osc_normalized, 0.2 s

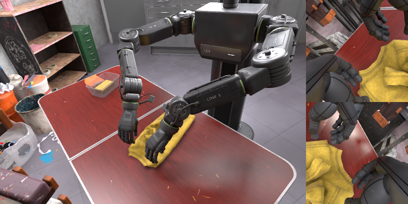R 642 -129 53, -1 -1 -100, 93 37 -1, 26, tips 12 20 105, 18 59 105, 3 58 105, -10 59 102, -23 60 92. L 655 -9 47, -1 0 -100, -91 41 1, 26, tips 13 -20 104, 18 -58 105, 3 -59 105, -11 -59 102, -23 -61 92. Base. Camera 987 290 619, -60 -52 -60, -59 80 -10

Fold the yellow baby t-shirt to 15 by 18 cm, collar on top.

[0.004, 0.005, -0.010, 0.000, 0.000, 0.000, 0.37, 0.000, 0.000, 0.000, 0.000, 0.000, 0.000, 0.000, 0.000, 0.000, 0.000, 0.000, 0.000, 0.000, 0.000, 0.000, 0.002, -0.003, -0.002, -0.001, 0.006, 0.008, 0.35, 0.000, 0.000, 0.000, 0.000, 0.000, 0.000, 0.000, 0.000, 0.000, 0.000, 0.000, 0.000, 0.000, 0.000, 0.000, 0.000, 0.000, 0.000]
